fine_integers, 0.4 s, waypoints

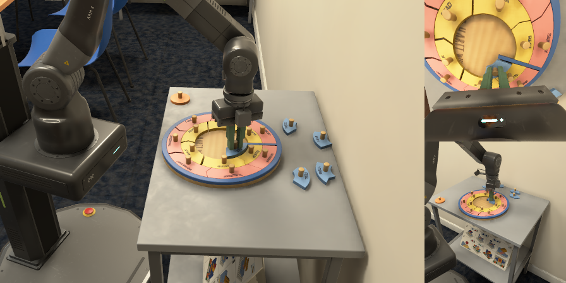R 509 66 42, -1 0 -100, 76 65 0, 12. Camera 747 -783 681, -27 77 -59, 94 34 2
50859,6617,4205,-13167,-28478,49,1249

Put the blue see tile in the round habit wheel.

51158,6817,3474,-12573,-28827,20,834
